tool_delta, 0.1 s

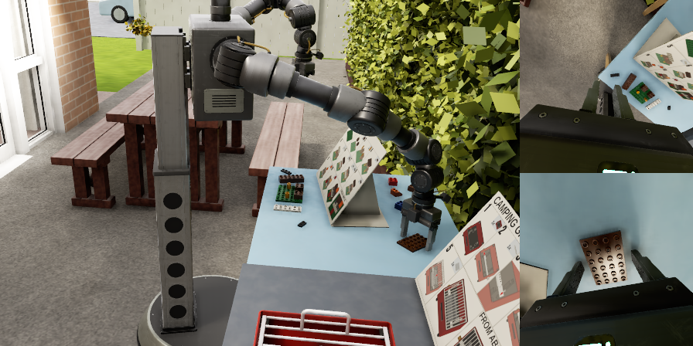R 506 790 1326, 0 100 0, 57 0 -82, 86. L 179 485 1942, 0 100 1, 39 1 -92, 25. Base. Camera 804, 1 40 92, 100 -3 0

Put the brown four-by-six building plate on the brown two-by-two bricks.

R500500500500500500460 L500500500 B500500500
